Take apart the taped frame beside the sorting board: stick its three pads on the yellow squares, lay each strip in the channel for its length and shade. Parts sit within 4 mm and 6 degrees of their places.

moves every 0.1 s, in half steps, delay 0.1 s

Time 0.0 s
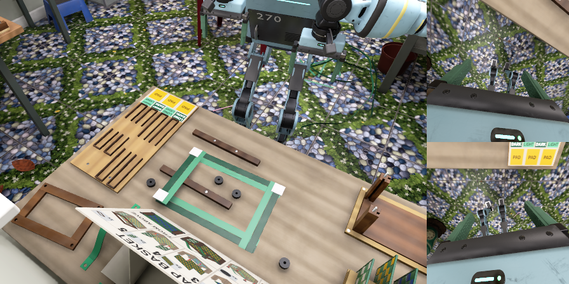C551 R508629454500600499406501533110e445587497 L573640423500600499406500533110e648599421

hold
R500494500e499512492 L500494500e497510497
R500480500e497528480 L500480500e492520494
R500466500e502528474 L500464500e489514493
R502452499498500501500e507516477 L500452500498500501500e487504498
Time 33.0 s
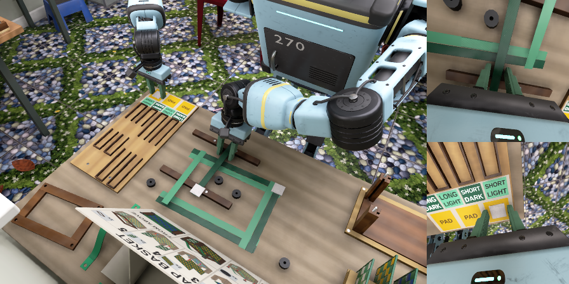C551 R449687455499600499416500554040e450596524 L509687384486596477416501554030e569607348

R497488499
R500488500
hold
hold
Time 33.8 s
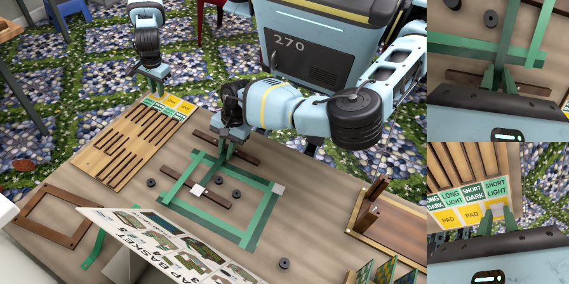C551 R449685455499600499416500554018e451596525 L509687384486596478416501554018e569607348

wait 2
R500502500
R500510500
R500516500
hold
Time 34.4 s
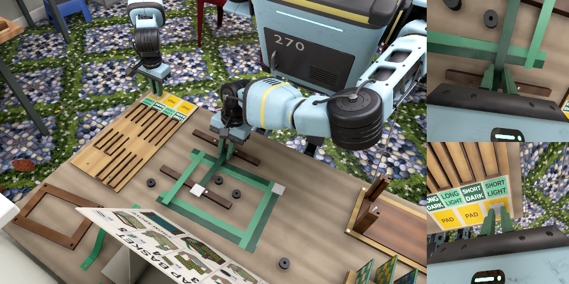C551 R449686455499600499416500554013e451596524 L509687384486596478416501554018e569607348

hold
hold
R500480496
R500456486500500500527e504500507
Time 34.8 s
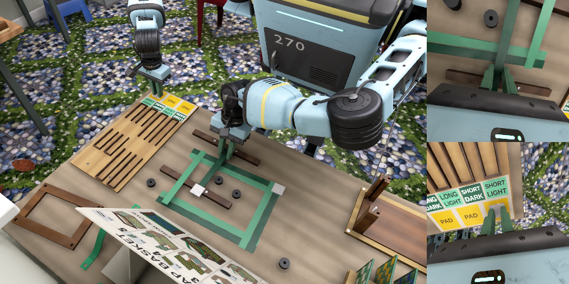C551 R449686455499600499416500554013e451596524 L509687384486596478416501554018e569607348

R507456448
R514474408
R517490379e442526385
R518498374e448520372
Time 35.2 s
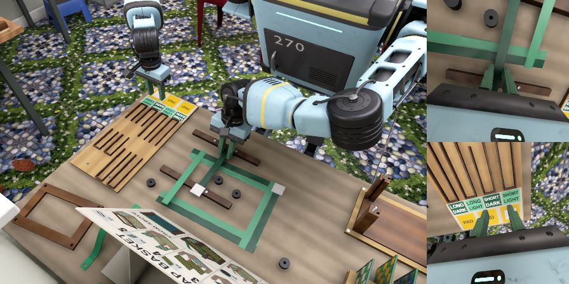C551 R451678441499600499416500554040e447599517 L509687384486596477416501554018e569607348

R519500371
R521502374
R522500372
R521500370
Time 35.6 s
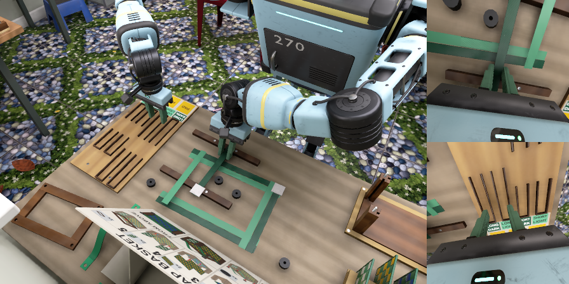C551 R455678414499600499416500554040e437603489 L509687384486596478416501554018e569607348

R520500373e507512371
R521500374500502500500e517508375
R528500374e526508378
R541500379e535508385
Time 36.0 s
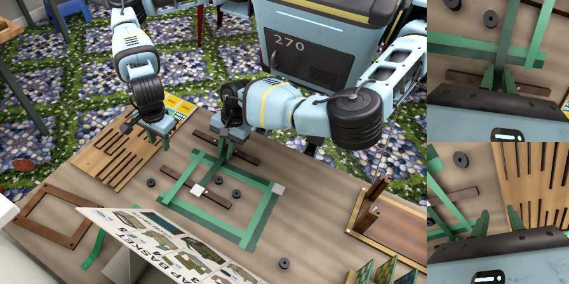C551 R460678386500600500417500555040e439606461 L509687384486596478416501554018e569607348

R561498392e544508391
R581498405e550510401
R595502419e555510408
R596504431
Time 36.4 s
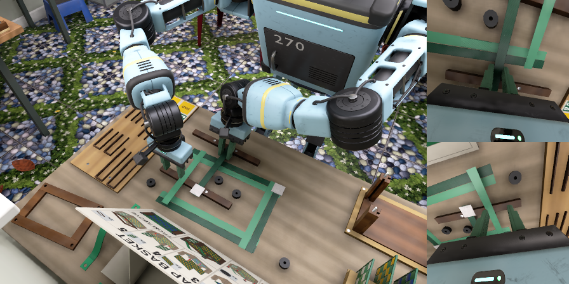C551 R475678363500600500417500555040e448608437 L509687384486596478416501554018e569607348

R571514452
R544526472
R517522489 L500500500
hold
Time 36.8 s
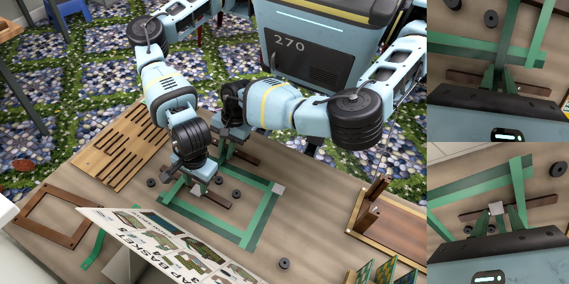C551 R488682354500600500416500555040e458611424 L509687384486596478416501554018e569607348

R500500500
hold
R500502500
R498512501
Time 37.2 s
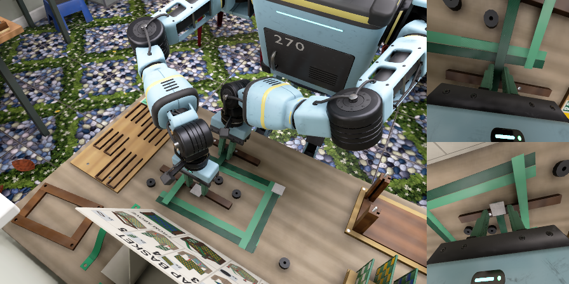C551 R488682354500600500417500555040e458612423 L509687384486596478416501554018e569607348

R500522500498500501497
R500518500
R500508500500500500497
hold
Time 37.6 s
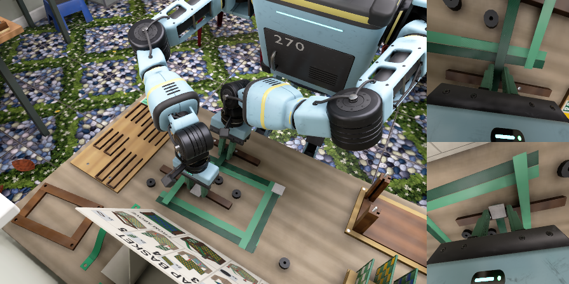C551 R488685354499600499416500555034e459614423 L509687384486596478416501554018e569607348

R500502500500500500497
hold
R500502500500500500497
hold
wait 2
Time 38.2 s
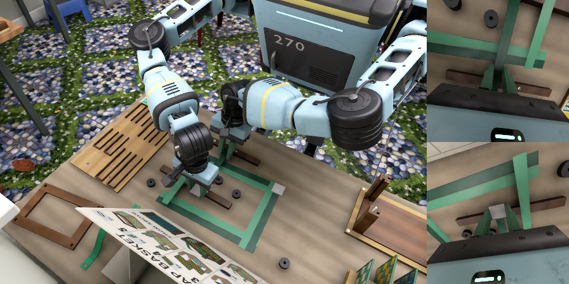C551 R488685354500600499416500555031e459614423 L509687384486596478416501554018e569607348

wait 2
R500492500
R500482500
R501476502
R502476503
R502476503
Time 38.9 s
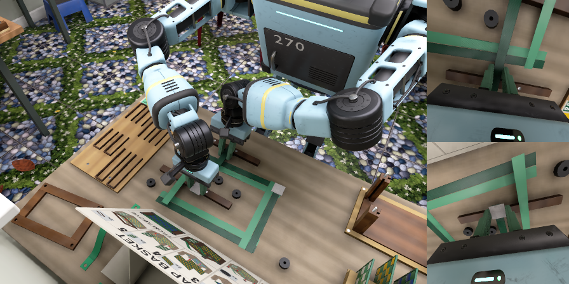C551 R488682354500600499416500555031e458612424 L509687384486596478416501554018e569607348

R502476503e494482502
R501474502e494480502
R501474502
R500472500
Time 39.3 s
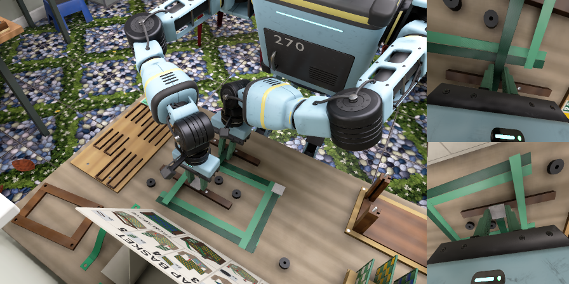C551 R489677355500600499416500555031e457609424 L509687384486596477416501554018e569607348

R501476502
R500486500
hold
hold
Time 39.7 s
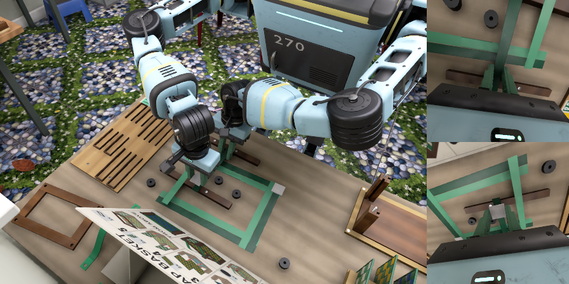C551 R489672355500600499416500555031e456607424 L509687384486596478416501554018e569607348

hold
R476500515 L500500500500500500512
R448500534
R422500553
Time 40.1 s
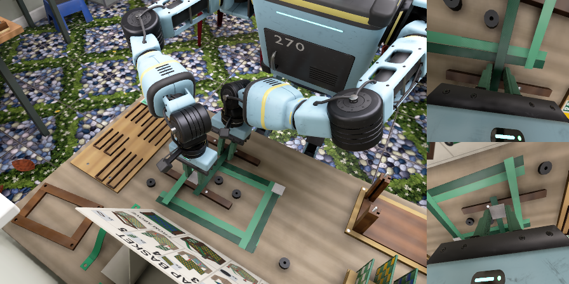C551 R485672357499600499417500555031e455607426 L509687384486597478416501554030e569607348

R410502567e450490577 L498496501
R417504585e448488596 L502476499
R434504600e451490605 L506456491502500499500
R458508613 L525456465507500496500
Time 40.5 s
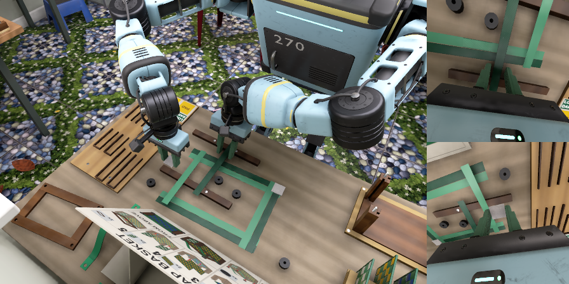C551 R468673373499600499416500555031e445605442 L509684384486597478416501554030e569606348

R477508620 L548466438512500492500e565472446
R492510620 L564480418515500490500e583480441
R496508622 L570490409517500489500e593484442
R497510624 L570496409518500488500e594490451
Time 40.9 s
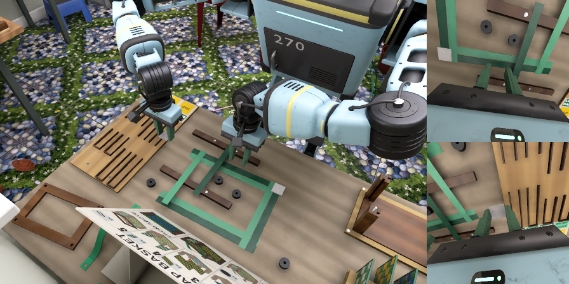C551 R463675399499600498416500555031e437604467 L520677370492599487416500554030e582600338

R495510625 L569494412518500488500
R497508624 L570492409516500487500
R497510624 L573496410516500487500
R494512620 L572494408518500488500e579496482
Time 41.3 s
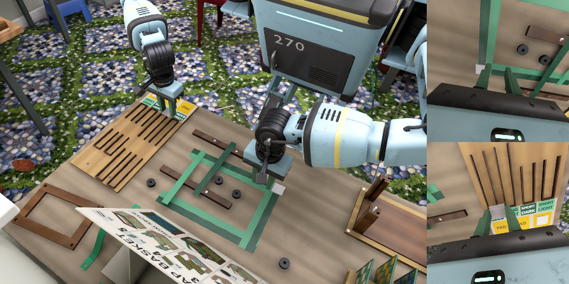C551 R463677426499600499416500555031e438603493 L535676351500600499416501555030e602599329

R497514609502498499500 L570492409518498488500e566494488
R498526578 L567494412517500489500e557496492
R499536543 L564496418515500490500
R498526516 L552496433511500491500
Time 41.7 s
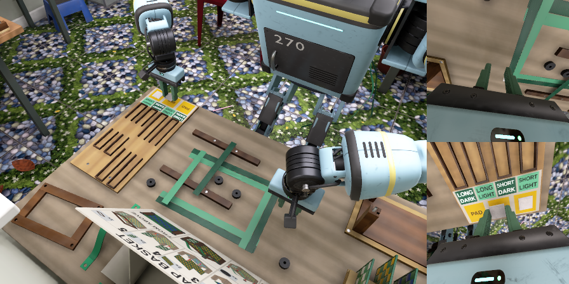C551 R462681446499600499416500554031e446599515 L550675332508599513416500554030e617598326

L534496454507500493500
R500500500 L516498477
L506500494502500499500
L500500500
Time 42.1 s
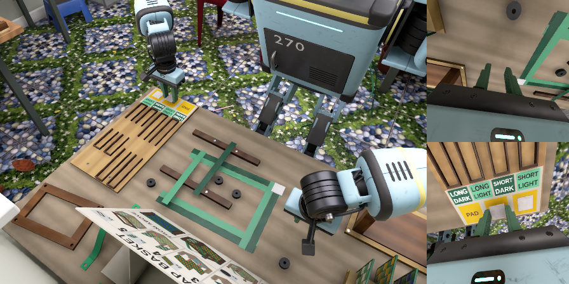C551 R462683447499600500416500554031e446599516 L557674324512598518416500554030e623598325

hold
R500502500
R500514500
R500524500
R500518500
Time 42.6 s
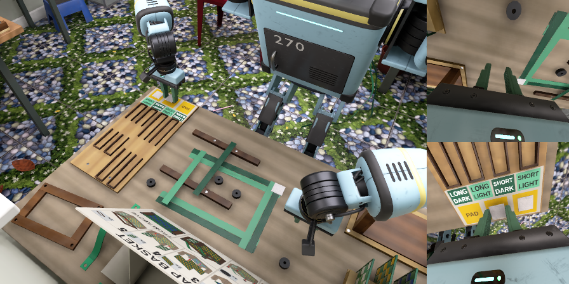C551 R462684447499600500416500554031e446600516 L557674324512598518416500554030e623599325

R501506497500500500509
hold
hold
R500502500
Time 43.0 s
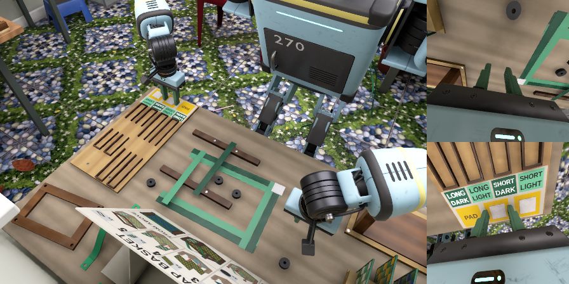C551 R462687446499600500416500554040e445600515 L557674324512598518416500554030e623599325

hold
R500494500
R500486500500500500473
R500488500
hold
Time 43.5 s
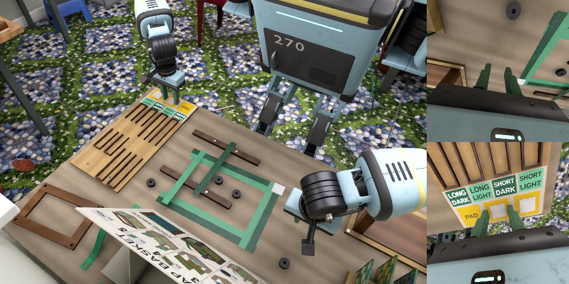C551 R462685446499600500416500554038e446600515 L557674324512598518416500554030e623599325

hold
hold
R500508500
R500516500
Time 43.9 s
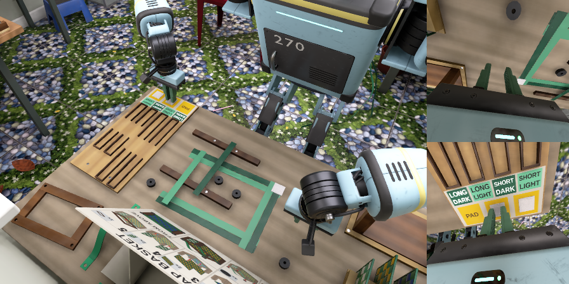C551 R462685446499600500416500554013e446600516 L557674324512598518416500554030e623599325

hold
hold
R500506500
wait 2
R501478497
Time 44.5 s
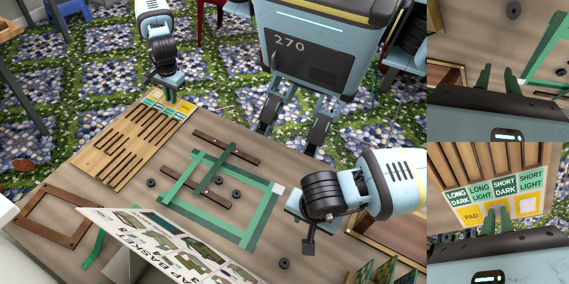C551 R462686446499600500416500554013e445600515 L557674324512598518416500554030e623599325

R504456488500500500527
R522458453
R544474417500498500500e461516406
R559488395
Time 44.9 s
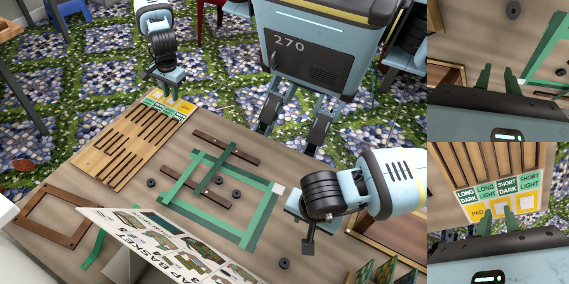C551 R464680442499600499416500554035e444600513 L557674324512598518416500554030e623599325

R566496393500498500500
R578502400
R585500407500498500500e495524353
R589500409e510520353
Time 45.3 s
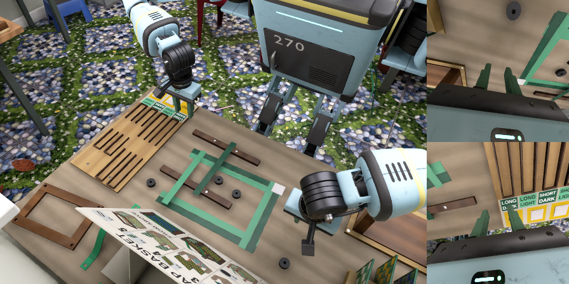C551 R478678420499600500415500553040e437606483 L557674324512598518416500554030e623599325

R591500413e525520358
R594500413499498498500
R594498413
R595500415500498500500
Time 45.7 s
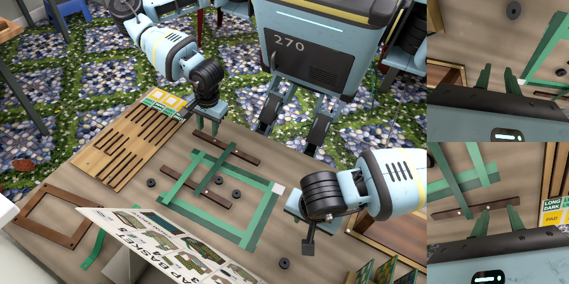C551 R498678401500600500415500552040e442611452 L557674324512598518416500554030e623599325

R594500413e568512384
R594500413497498499500e575506395
R594498413497498499500e580506403
R592500414499496498500e588508412
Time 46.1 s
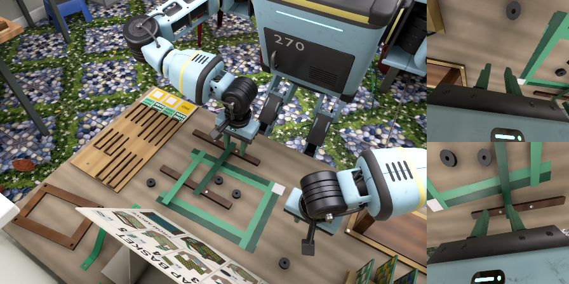C551 R518678382500600500414500551040e456614427 L557674324512598518416500554030e623598325

R594500413e594506420
R591504415
R584512424
R555528448498498501500
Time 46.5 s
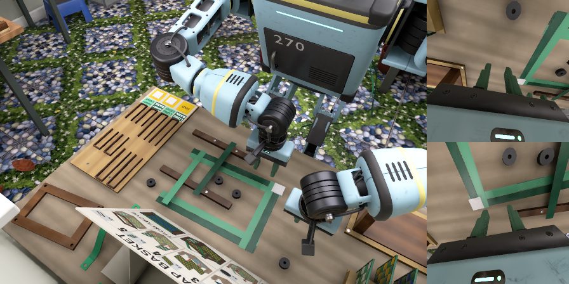C551 R538678363500600500413500550040e477616409 L557674324512598518416500554030e623598325

R524542475
R505532492
hold
hold
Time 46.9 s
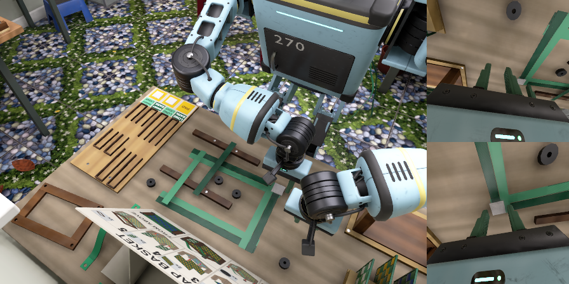C551 R546685356500600500413500549040e487619404 L557674324512598518416500554030e623598325

hold
R498502501
R498506501
R500510500
R500510500
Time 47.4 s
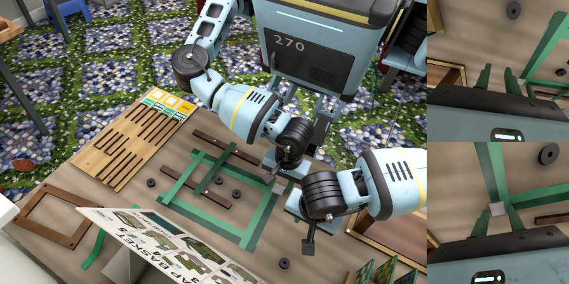C551 R546685356500600499413500549040e487620405 L557674324512598518416500554030e623598325

R500510500
R499510498
R500510500
R500510500
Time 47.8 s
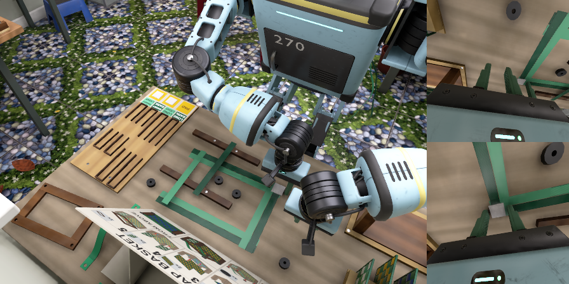C551 R546688356500600499413500549040e487621405 L557674324512598518416500554030e623598325

hold
R500500500
hold
hold
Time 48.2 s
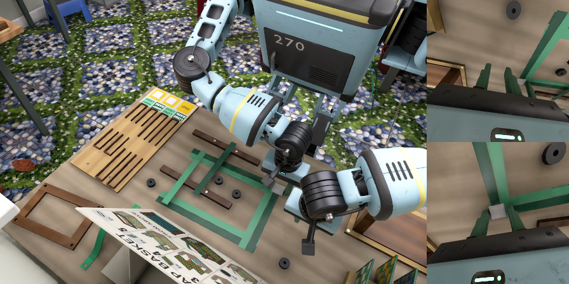C551 R546688356499600500413500549040e488621405 L557674324512598518416500554030e623598325

hold
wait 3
R502500499501500497497
R502500499501500497496
R500500500500502500497
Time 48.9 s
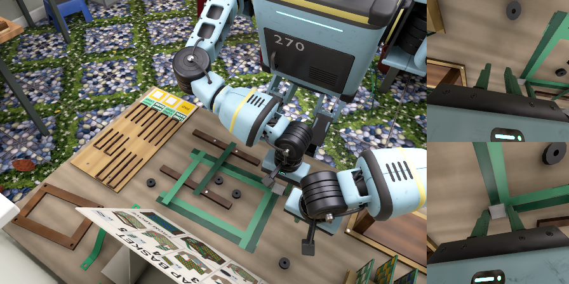C551 R546688356500600500413500549037e487621405 L557674324512598518416500554030e623598325

hold
R500500500500500500497
hold
R500500500500500500497
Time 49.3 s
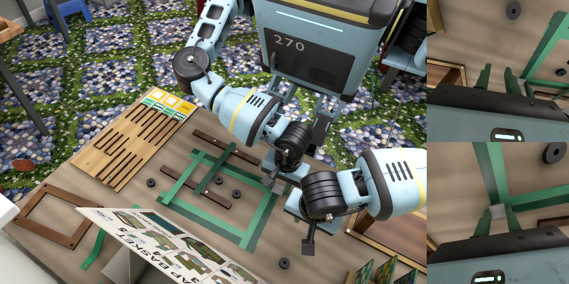C551 R546688356500600500413501550032e487622405 L557674324512598518416500554030e623598325

hold
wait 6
R500478500497500502500
R498454504492500503500
R488448515491502504500
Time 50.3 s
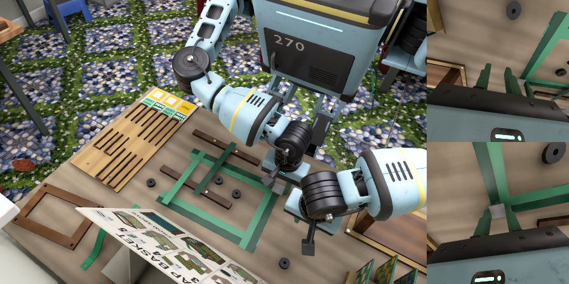C551 R546687356500600499413500550031e487621405 L557674324512598518416500554030e623599325

R476458532493502504500
R464474552497502502500
R456490564498504501500e439492535
R452500569500506500500e438496540
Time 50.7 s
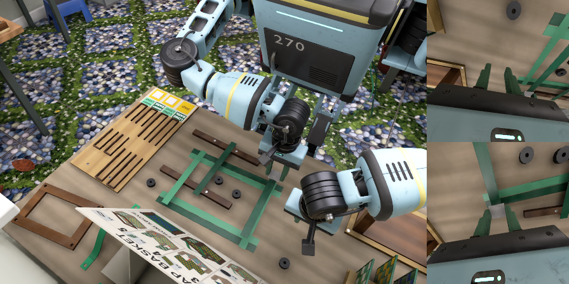C551 R541677363497600493414501551031e478617408 L557674324512598518416500554030e623598325

R452502569e440498544
R452502569503504501500
R455504567503504501500
R464514552
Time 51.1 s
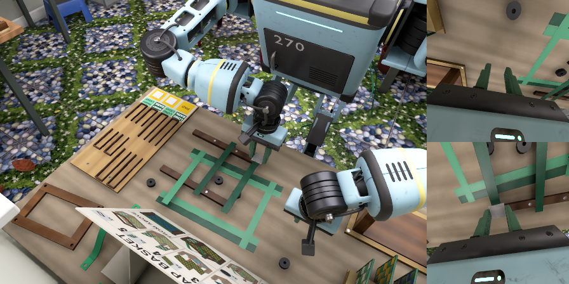C551 R531677378497600493416501553031e465616417 L557674324512598518416500554030e623599325

R478522533500502500500
R489516516
R496506505
hold
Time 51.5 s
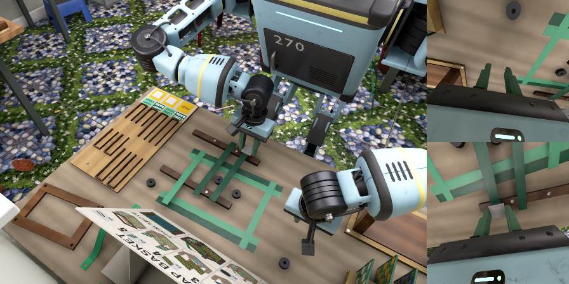C551 R526681386497600493416501555031e459618424 L557674324512598518416500554030e623599325

hold
R500510500508500497500 L482500512
R502520499512500492500 L463500524
R500524500508500495500 L446500535
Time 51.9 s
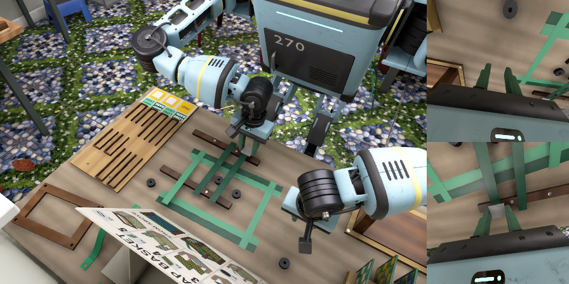C551 R526682386498600497416500555031e459618424 L554674325512598518416500554030e621599325

R500522500503500498500 L438500540
R500512500 L445500536e451500508
R500504500 L461500525e459496507
L482500512
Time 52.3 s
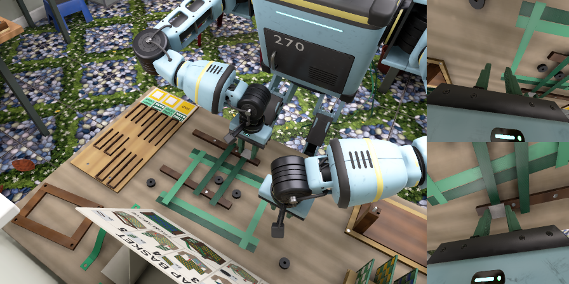C551 R526685386500600499416501555031e460621425 L543674333512598518416501554030e611600327

L493500504
hold
hold
L472504516
L441508534
